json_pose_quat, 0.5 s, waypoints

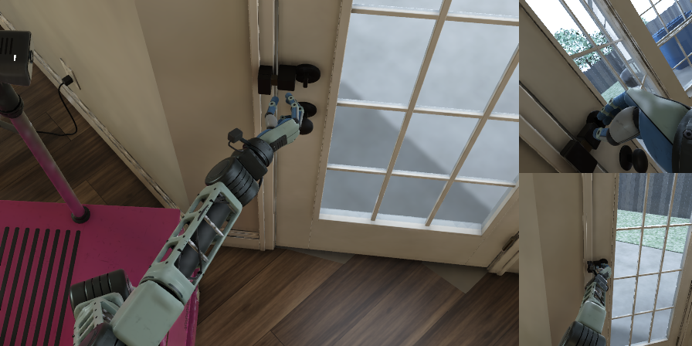R 642 290 1136, -8 99 -14, 99 9 8, 13, tips 12 27 105, 20 52 106, 5 52 105, -8 34 55, -18 33 50. Camera 663 -470 2322, -4 45 -89, 100 6 -2
{"arm": {"position": [0.642, 0.290, 1.136], "rotation": [0.464, -0.486, -0.576, -0.465], "gripper": 0.013, "thumb": [0.012, 0.027, 0.105], "index": [0.020, 0.052, 0.106], "middle": [0.005, 0.052, 0.105], "ring": [-0.008, 0.034, 0.055], "little": [-0.018, 0.033, 0.050]}}

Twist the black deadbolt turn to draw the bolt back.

{"arm": {"position": [0.687, 0.309, 1.111], "rotation": [0.530, -0.470, -0.524, -0.473], "thumb": [0.013, 0.027, 0.105], "ring": [-0.009, 0.034, 0.056]}}
